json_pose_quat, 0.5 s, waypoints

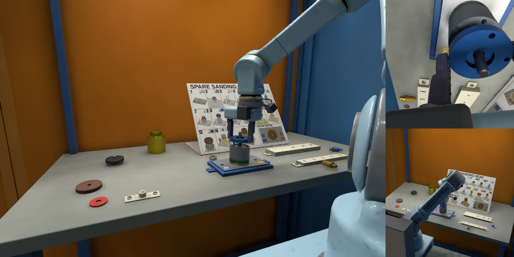R 444 -66 96, 0 1 -100, 91 42 1, 59. Camera -29 265 229, 93 -31 -18, -32 -95 -1
{"arm": {"position": [0.444, -0.066, 0.096], "rotation": [0.002, -0.540, -0.841, -0.005], "gripper": 0.059}}

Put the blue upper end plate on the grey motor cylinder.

{"arm": {"position": [0.444, -0.066, 0.084], "gripper": 0.049}}
